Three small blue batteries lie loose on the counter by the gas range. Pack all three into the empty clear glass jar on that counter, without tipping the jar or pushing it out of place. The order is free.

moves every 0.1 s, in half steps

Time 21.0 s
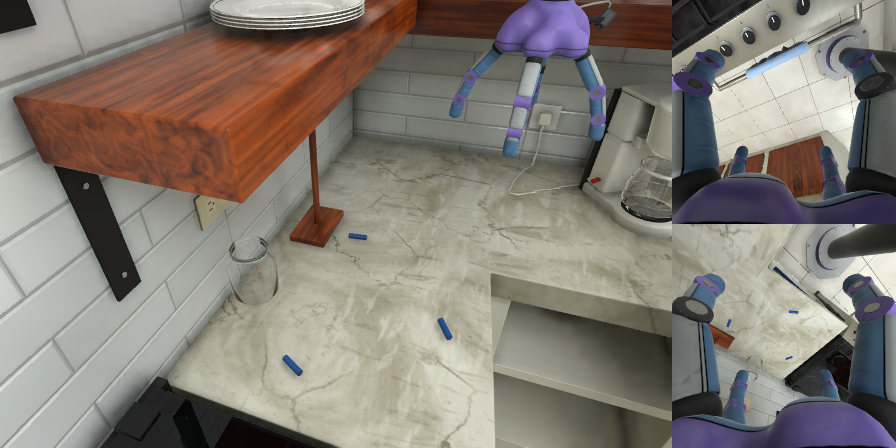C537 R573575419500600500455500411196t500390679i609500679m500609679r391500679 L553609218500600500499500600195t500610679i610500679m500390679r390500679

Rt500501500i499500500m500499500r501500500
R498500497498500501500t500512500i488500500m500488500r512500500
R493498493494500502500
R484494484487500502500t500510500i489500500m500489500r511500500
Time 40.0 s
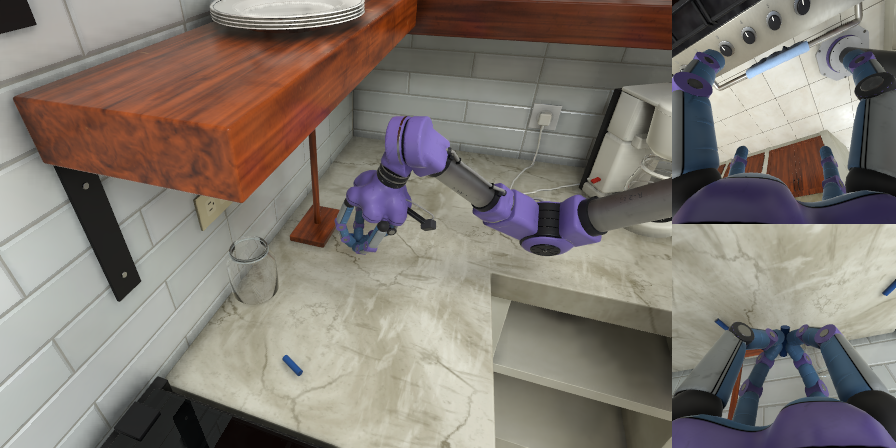C537 R504648433465593513408469478007t500487675i515505675m503514675r488495674 L553609218500600500499500600195t500610679i610500679m500390679r390500679

R436472498511492517500
R437476497512492514500
R437478497512492514500
R435480496512494514500
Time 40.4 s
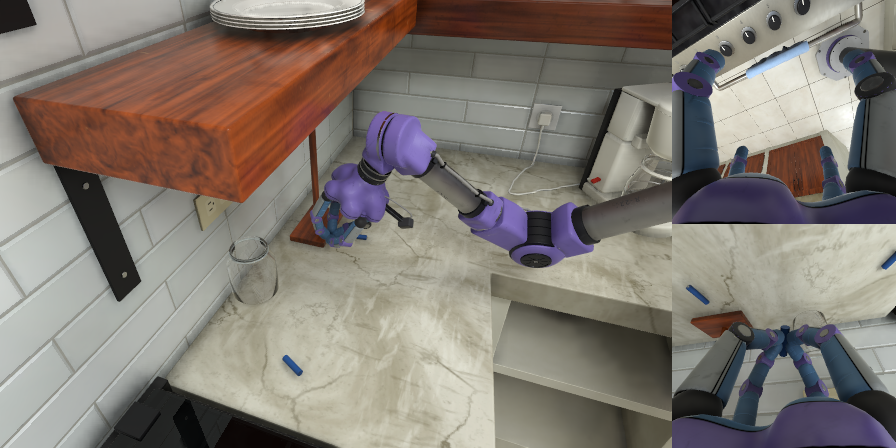C537 R490642432456588518413462470007t500487675i515505675m503514675r488495674 L553609218500600500499500600195t500610679i610500679m500390679r390500679

R433484497512494514500
R427486496512492514500
R423488497512492514500
R417492498513494513500
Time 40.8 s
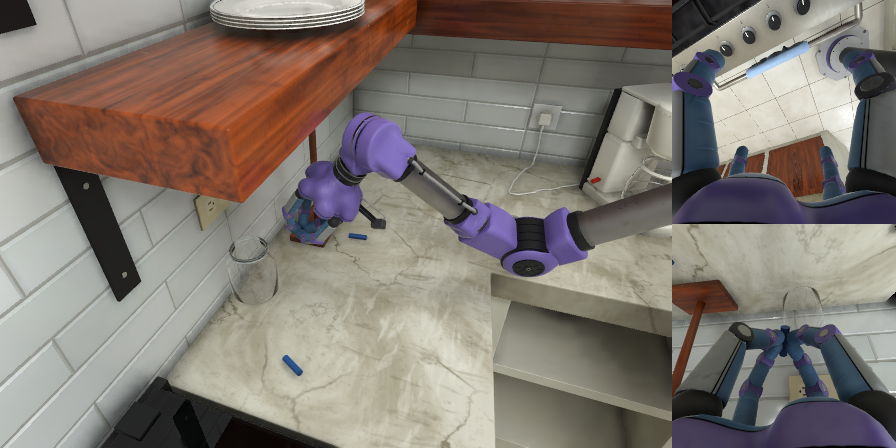C537 R475638432447582522418457462007t500487675i515505675m503514675r488495674 L553609218500600500499500600195t500610679i610500679m500390679r390500679

R413496496511496509500
R413500496507496507500
R418500497504498507500
R428502498503498505500
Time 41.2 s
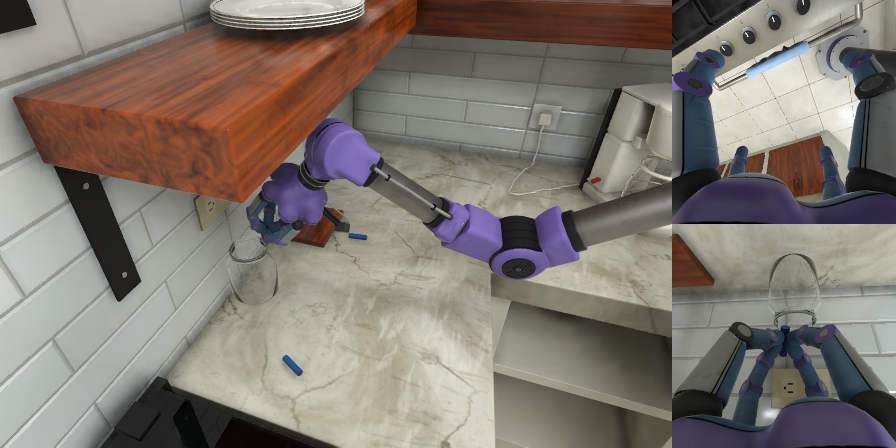C537 R456637432444579524421456458007t500487675i515505675m503514675r488495674 L553609218500600500499500600195t500610679i610500679m500390679r390500679

R444502497
R464502498
R483502500
R493502500
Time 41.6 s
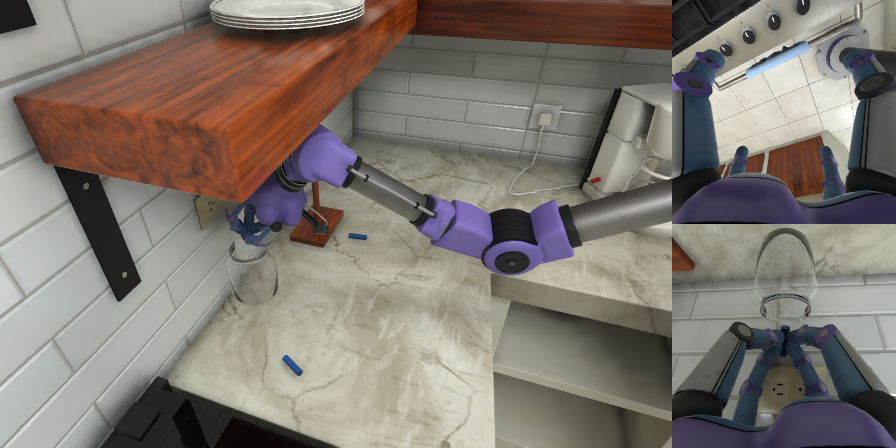C537 R448637431443578525421456457007t500487675i515505675m503514675r488495674 L553609218500600500499500600195t500610679i610500679m500390679r390500679

hold
R500500500
hold
hold
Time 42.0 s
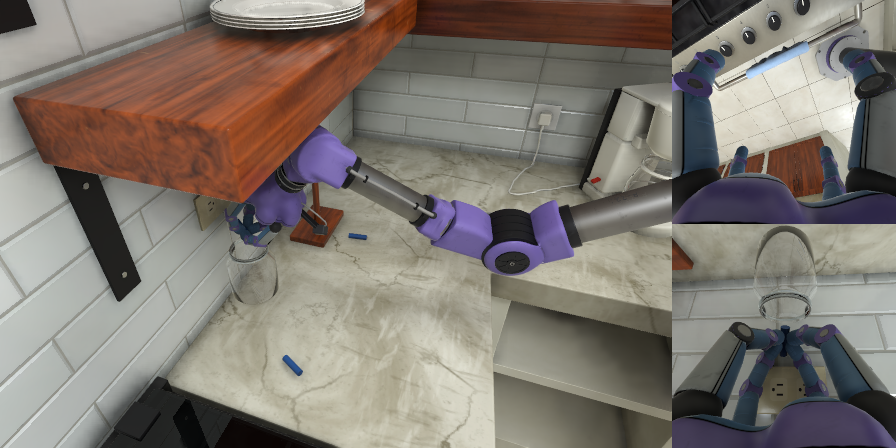C537 R448637431442578525421455457007t500487675i515505675m503514675r488495674 L553609218500600500499500600195t500610679i610500679m500390679r390500679

R502508499
R503516498499500498500
R502524496
R501528497501500497500
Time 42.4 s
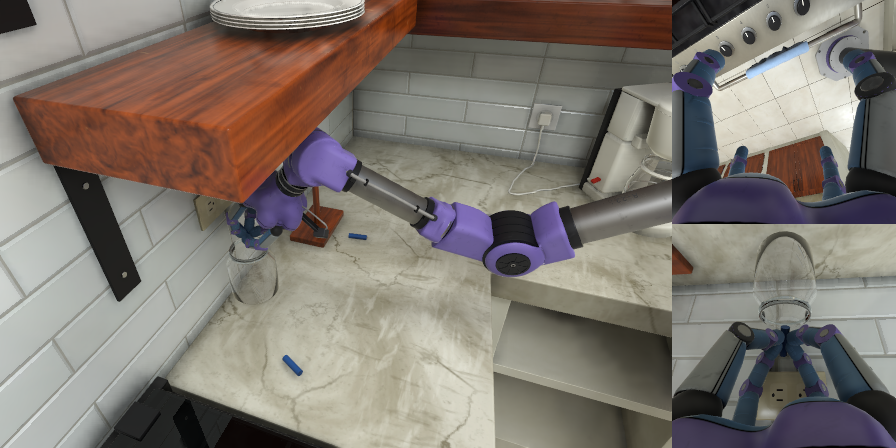C537 R448640431443578524421456457007t500487675i515505675m503514675r488495674 L553609218500600500499500600195t500610679i610500679m500390679r390500679

R501528497
R502522499499500498500
R500514500
hold
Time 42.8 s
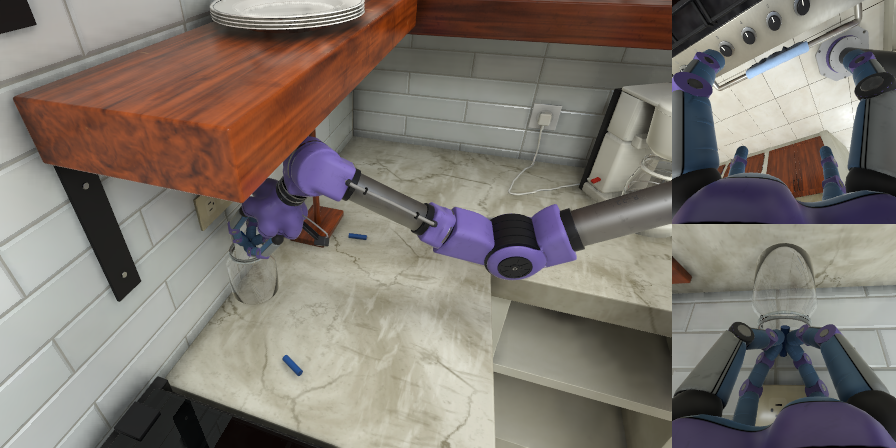C537 R448645431444579524421457457007t500487675i515505675m503514675r488495674 L553609218500600500499500600195t500610679i610500679m500390679r390500679

R500500500
hold
Rt500519487i469496477m497470477r528504478
Rt500512492i478496485m497479485r519504486
Rt500497500i497496497m497498497r501504498
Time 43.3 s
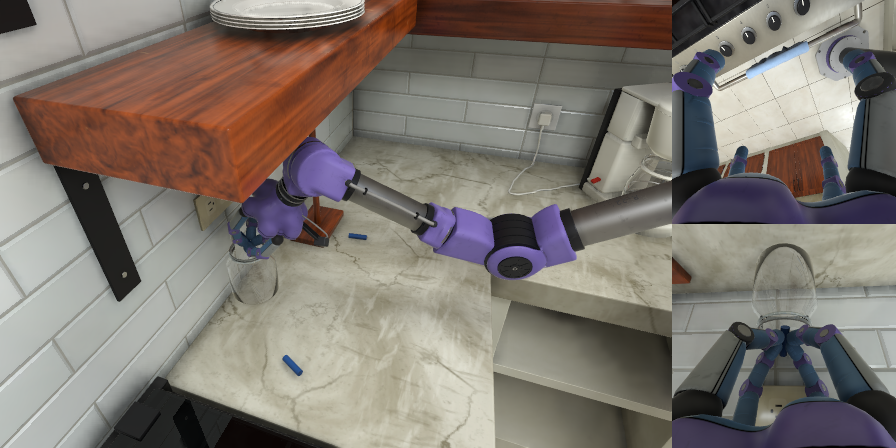C537 R448645430444579524421457457008t500487675i515505675m503514675r488495674 L553609218500600500499500600195t500610679i610500679m500390679r390500679

Rt500487504i511496503m497512503r487504504
Rt500485504i514496504m497514504r484504505
Rt500487504i514497505m498514505r484505505
Rt500496501i506499502m499507502r493502502
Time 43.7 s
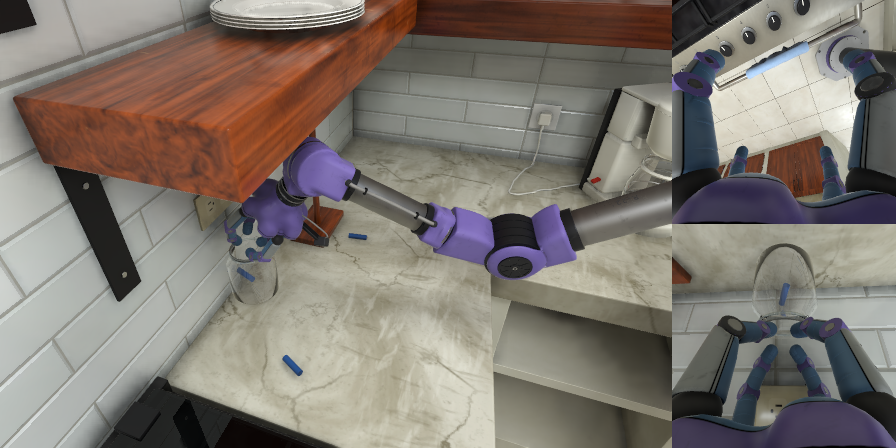C537 R448645431444579524421457457036t500472679i526500679m500527679r472500679 L553609218500600500499500600195t500610679i610500679m500390679r390500679

Rm500502500
Rm500499500r501500500
hold
R500500500i502499500
